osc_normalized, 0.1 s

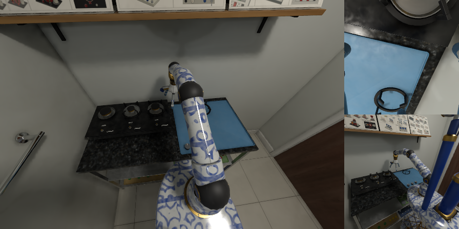R 670 38 166, 1 -1 -100, 96 -28 1, 142, tips 0 -88 143, 76 44 143, -77 44 143. Base. Camera 17 140 761, 64 -9 -76, -13 -99 0

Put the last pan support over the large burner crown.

[0.000, -0.007, 0.002, 0.007, -0.001, 0.005, -1.00, 0.000, 0.000, 0.000, 0.000, 0.000, 0.000, 0.000, 0.000, 0.000, 0.000, 0.000, 0.000]
